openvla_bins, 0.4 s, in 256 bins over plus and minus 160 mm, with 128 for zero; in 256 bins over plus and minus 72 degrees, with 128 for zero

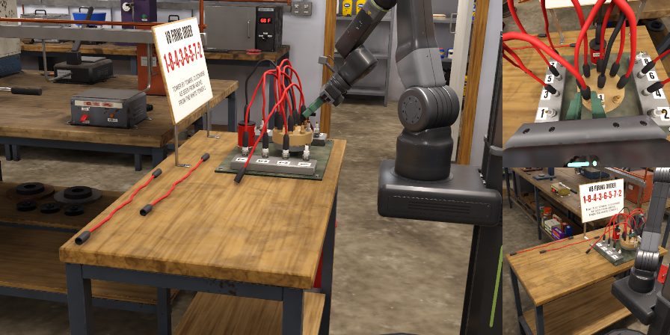R 174 -170 1948, -71 65 28, 13 -28 95, 16. Base. Camera 576, 2 -95 -30

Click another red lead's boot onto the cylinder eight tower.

128 131 128 128 128 128 1 128 128 128
